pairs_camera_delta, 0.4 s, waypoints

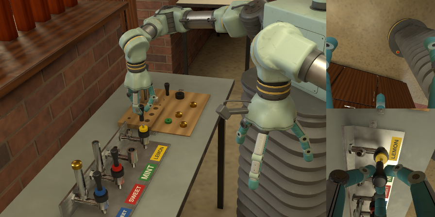R -75 1 1329, 6 86 51, 73 31 -61, 18, tips 0 -18 146, 13 7 147, -15 8 146. L 210 100 780, 7 86 51, -50 -41 76, 142, tips 0 82 147, 71 -41 147, -71 -41 147. Base. Camera 849, -6 -86 -51

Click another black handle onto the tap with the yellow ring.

R: position x=+1 y=+7 z=+1 rotation rx=-0.2 ry=-0.1 rz=+0.0 grip=-15 thumb thumb_x=+0 thumb_y=+3 thumb_z=-2 index index_x=-4 index_y=-3 index_z=-2 middle middle_x=+3 middle_y=-2 middle_z=-2 | L: position x=+1 y=-1 z=+1 rotation rx=+0.0 ry=+0.0 rz=+0.1 | base forward=+0 left=+0 turn_left=+0.0
